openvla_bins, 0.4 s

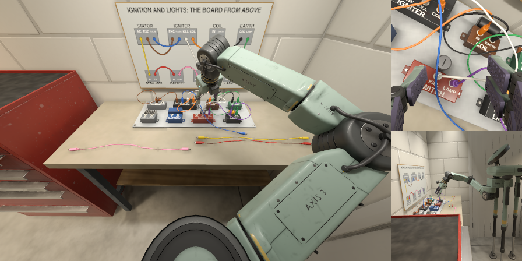R 50 -155 602, 0 24 97, 89 -45 11, 70. Base. Head 0 43. Camera 439, 0 -73 -68

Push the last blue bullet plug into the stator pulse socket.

176 148 108 85 114 93 149 128 128 128 128 128
